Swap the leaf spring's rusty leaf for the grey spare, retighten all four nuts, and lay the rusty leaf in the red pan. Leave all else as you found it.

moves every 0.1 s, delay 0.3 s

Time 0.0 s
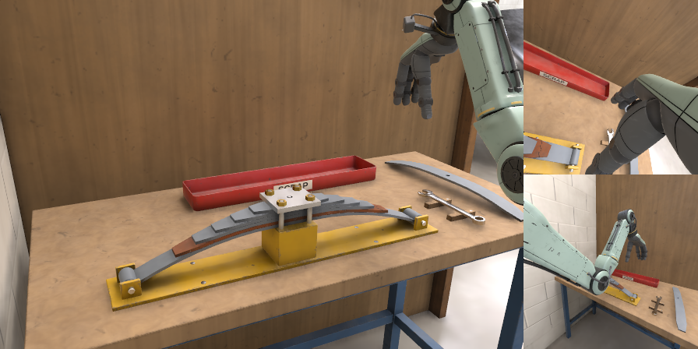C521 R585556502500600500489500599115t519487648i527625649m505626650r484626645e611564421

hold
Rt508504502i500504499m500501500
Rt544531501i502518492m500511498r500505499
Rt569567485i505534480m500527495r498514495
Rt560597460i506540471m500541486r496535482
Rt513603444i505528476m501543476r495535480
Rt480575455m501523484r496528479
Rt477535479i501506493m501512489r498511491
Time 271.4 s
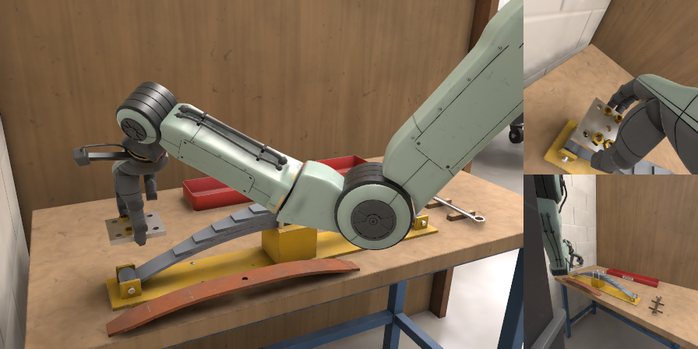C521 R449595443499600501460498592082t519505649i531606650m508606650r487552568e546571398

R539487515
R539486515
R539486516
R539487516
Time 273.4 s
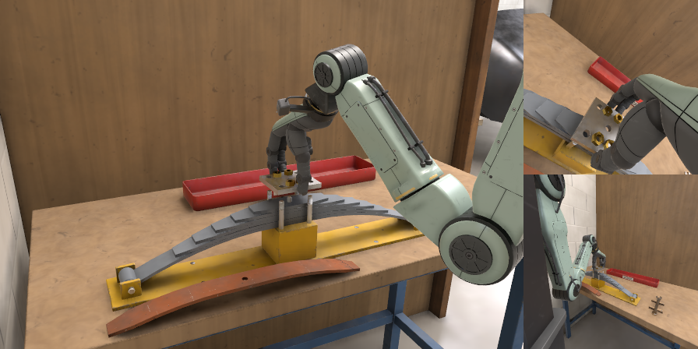C521 R517587470499600500459499591082t519505649i531606650m508606650r487552568e583584397

hold
hold
hold
hold
R500497500
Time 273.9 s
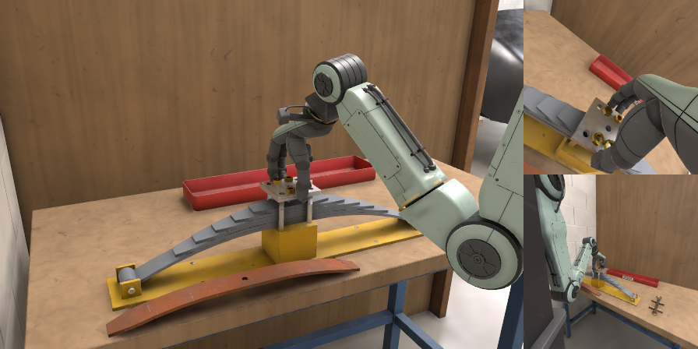C521 R517589470499600500459499591082t519505649i531606650m508606650r487552568e584584397

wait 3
R501498499
R501500498
R500502498501500500500
R500503499
R501503499
R501503499
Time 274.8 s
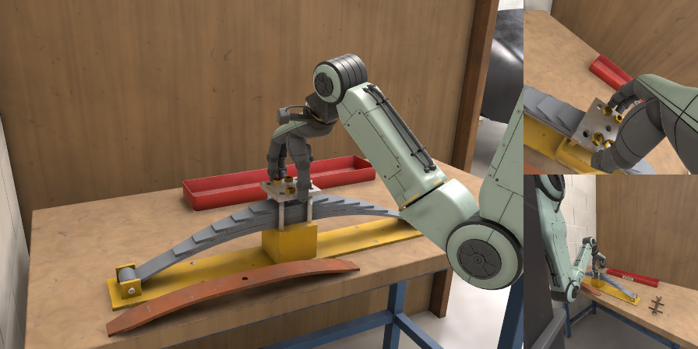C521 R517590470499600501459499591082t519505649i531606650m508606650r487552568e585584396

R500503500
R500503500
R500502500
R501502500
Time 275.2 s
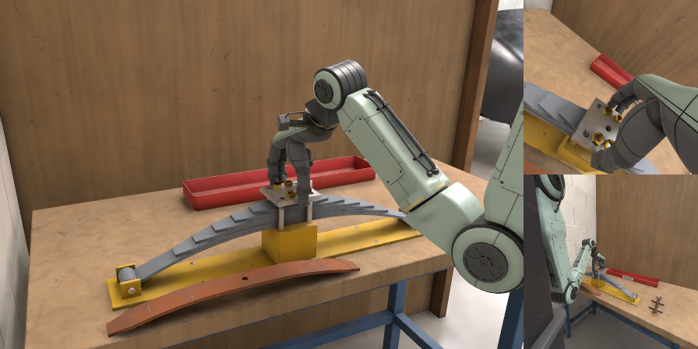C521 R517592469499600501459498591082t519505649i531606650m508606650r487552568e586584395

R501503500
R500503500
R500502499
hold
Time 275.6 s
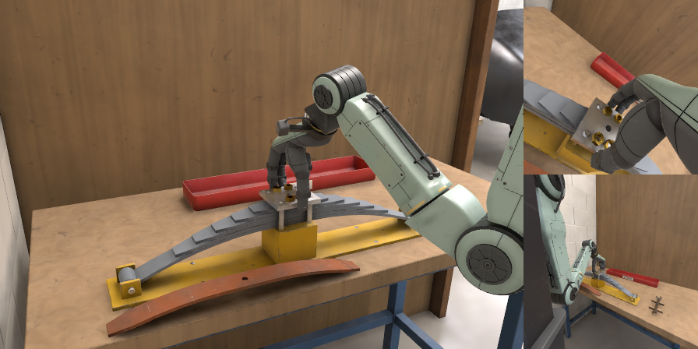C521 R517594470499600501459498591082t519505649i531606650m508606650r487552568e587584394

R500498500
hold
hold
hold
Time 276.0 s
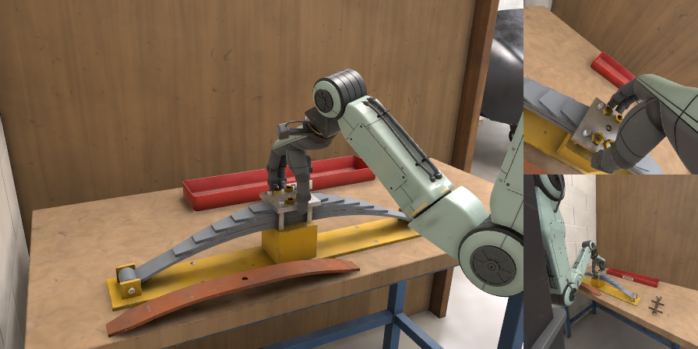C521 R517595470498600501459498591082t519505649i530606650m508606650r487552568e587584394

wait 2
R501500500t501522499i500489500m500489499
Rt500509500i500496500m500496500
Rt499500500i500501500m500501500
Rt500499500
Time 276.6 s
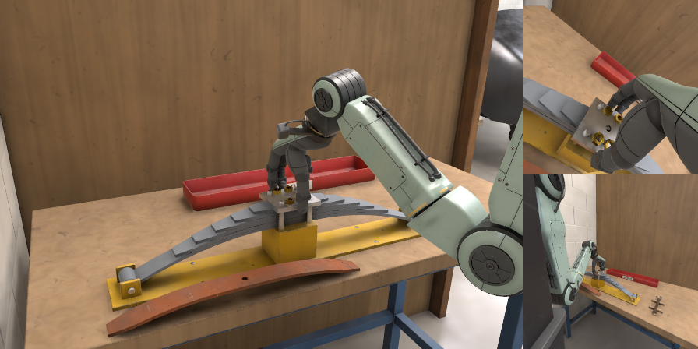C521 R517595470498600501459498591082t519505649i531606650m508606650r487552568e587584394

Ri500501500m500501500
Rt500499500i500501500m500501500
R500500499t500498500i500503500m500503500
Rt500495500i500506500m500507500r500499503
Rt501492500i500509500m500509500r500499506
Rt501494500r500499506
Rr500499506
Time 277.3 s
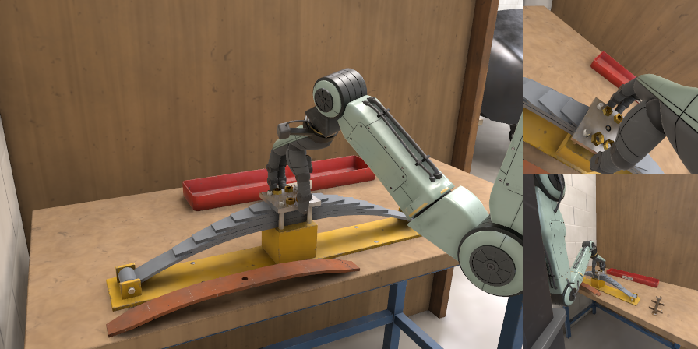C521 R517595469498600501459498591090t519501648i531610650m508610650r487552568e587584394

Rr500498505
Rt500501500r500498505
Rr500499503
R500499500
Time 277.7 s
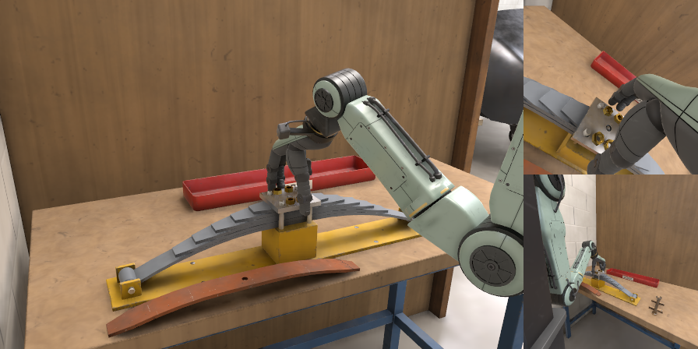C521 R517595469499600501459498591105t519494648i531618650m508618650r487550576e587584394

R500494500
R500487500
R502483501
R505482502
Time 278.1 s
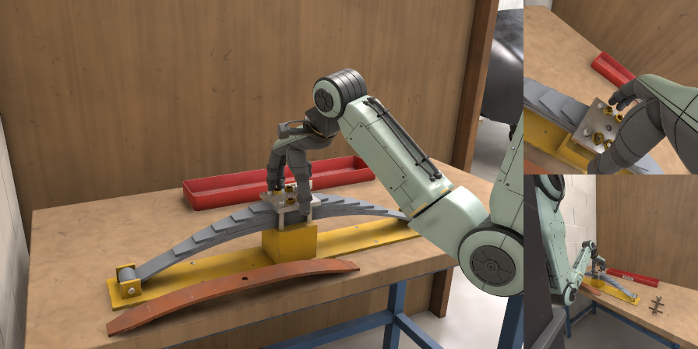C521 R517595469499600501459498591104t520495648i531618650m508618650r487548579e587584394

R511487503500501500500
R516492503
R517496503
R515498503501500499500
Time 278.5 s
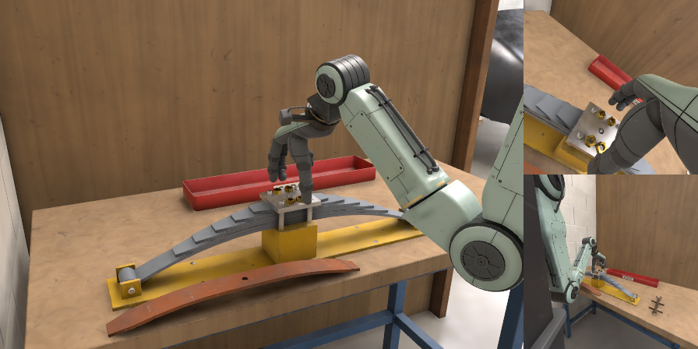C521 R519588470498600502459498591104t520495648i531618650m508618650r487548579e585584396

R509500502
hold
hold
hold
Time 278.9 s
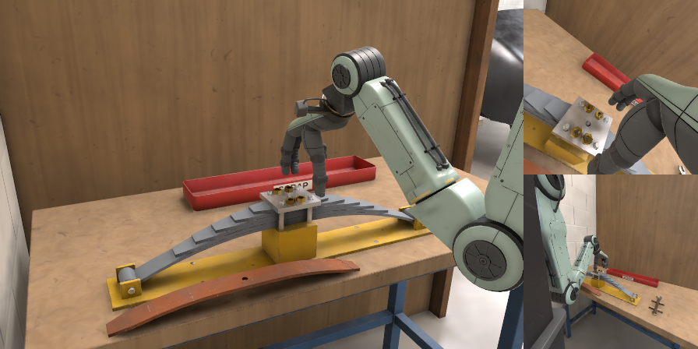C521 R526586471499600502460498592104t520495648i531618650m508618650r487548579e587584395

hold
Ri499500500m500499500
Rt500498500i497502500m499487499
Rt500495500i493505499m498456484
Rt500493500i492506499m499440456
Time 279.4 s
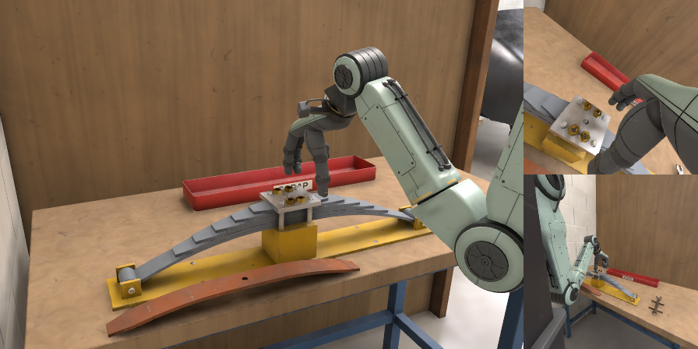C521 R526586471499600502460498592104t520495648i531618650m508618650r487548579e587584395

Rt500495499i492505499m500454447
Rt500497499m501480463
hold
Rm501499493
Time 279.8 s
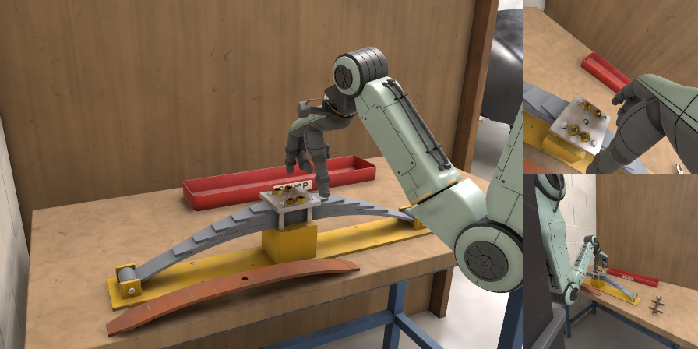C521 R526586471499600502460498592083t519489648i522625649m507557609r487548579e587584395

Rm501500494
hold
hold
hold
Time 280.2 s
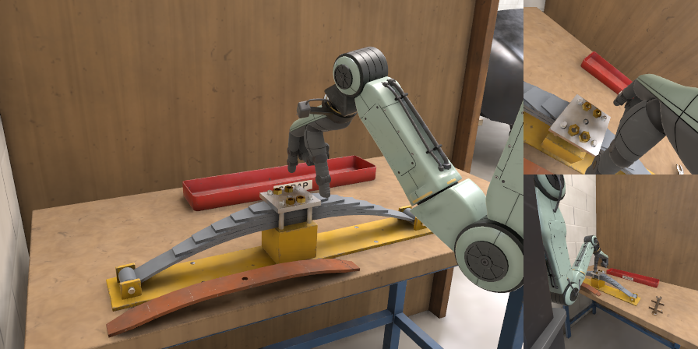C521 R526586471499600502460498592082t519487647i520624649m508553591r487548579e587584395

Rt500509501i500496501
Rt500512501i500493501
Rt500514501i500491501
Rt500511500i500493499
Rt500511500
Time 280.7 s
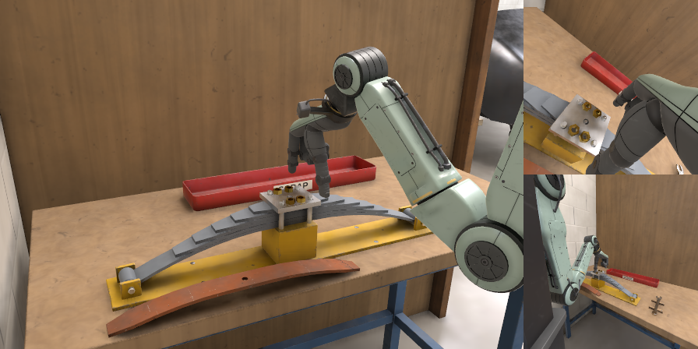C521 R526586471499600502460498592071t520495648i520617651m508553589r487548579e587584395

Rt500509499i500499498
Rt500510493i499497499
Rt501512485i499493500
Rt502510482i500490495
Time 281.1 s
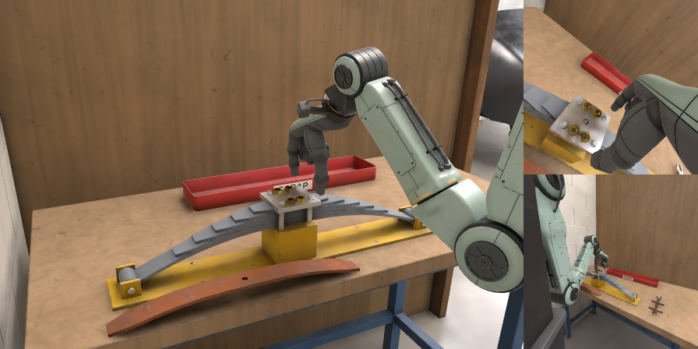C521 R526586471499600502460498592054t520509648i520610650m508553589r487548579e587584395

Rt502505488i501489490
Rt501505494i502490485
Rt500507498i502491485
Rt500510499i502491491
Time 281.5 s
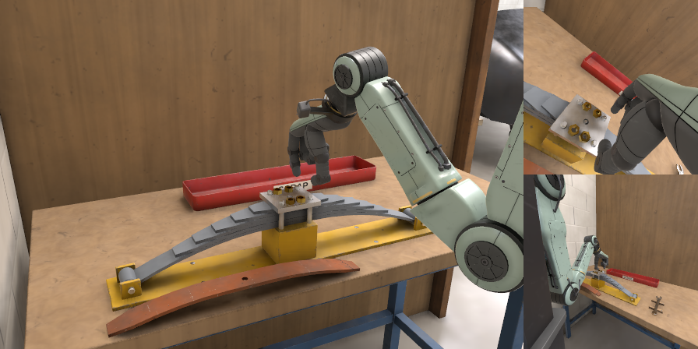C521 R526586471499600502460498592034t522522631i520598645m508553589r487548579e587584395

Rt500506500i501491496
Rt500504500i501491499
Ri501494500
Rt501500500i501496500
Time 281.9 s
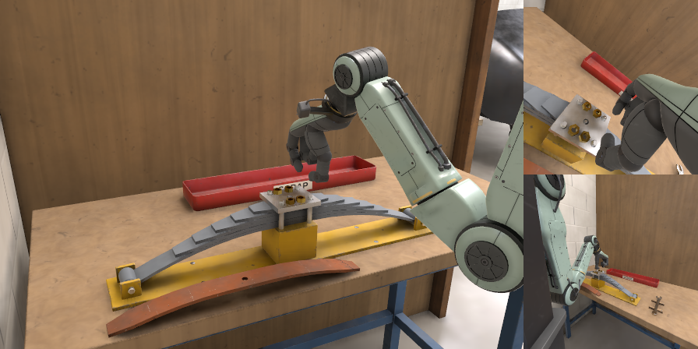C521 R526586471499600502460498592019t522531629i522585631m508553589r487548579e587584395

Rt501500500i500498500
Rt500502500
Rt500500499i500498499
Rt500503499i501496499m500500498r500500498
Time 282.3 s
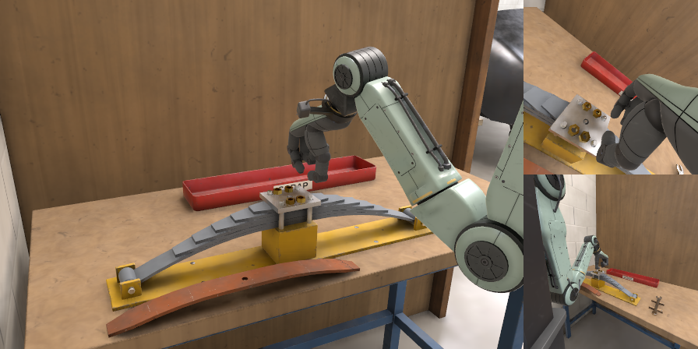C521 R526586471499600502460498592015t523532629i523579631m508553589r487548579e587584395

Rt500500499i500499500m499500500r500500501
Rt500502500i500499500r500501500
Rt500500501i500502501r500500501
Rm500500501
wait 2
